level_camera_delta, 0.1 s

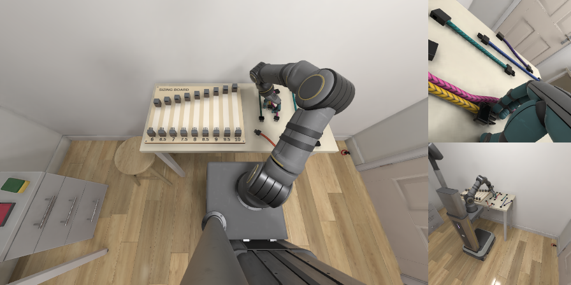R 286 602 463, 0 100 0, 91 0 -42, 32, tips 13 17 104, 18 61 105, 4 62 105. Base. Head 0 66. Camera 1414, 0 91 41, 100 0 0

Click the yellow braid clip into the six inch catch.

R504499508500483500499t500500500i500500500m500500500 B500500500
